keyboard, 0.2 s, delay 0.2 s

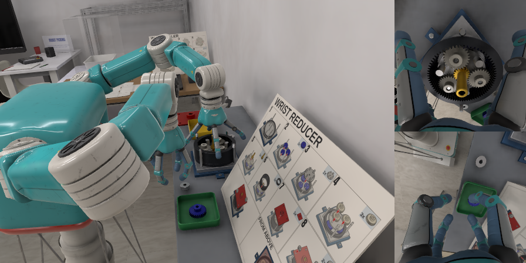R -94 398 605, -1 100 1, 91 1 -41, 44, tips 0 -29 123, 29 0 123, 0 29 123, -28 0 123. L 17 443 827, 0 100 0, 99 0 11, 126, tips 0 94 109, 93 0 111, 0 -94 111, -93 0 111. Base. Camera 510, -3 43 90, 100 8 0

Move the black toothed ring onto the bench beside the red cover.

L> thumb 0 -2 2 index -3 0 2 middle 0 3 2 ring 2 0 2
